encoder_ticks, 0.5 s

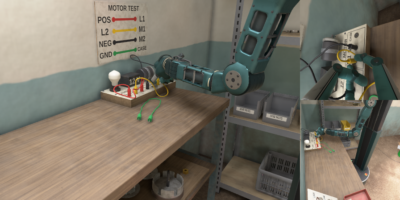R joints 37 7 85 -86 -19 -95, 470 -391 64, 42 -65 -64, -36 53 -77, 32, tips 0 30 106, 19 11 152, -19 11 152. Torso joints 735. Base. Camera 204 674 359, 26 -90 -34, -96 -28 1
2473,2123,3017,1068,1829,968,32,0,30,106,19,11,152,-19,11,152,735,0,0,2048

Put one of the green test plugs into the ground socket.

2344,2024,3254,1235,1556,884,32,0,30,106,19,11,152,-19,11,153,735,0,0,2048
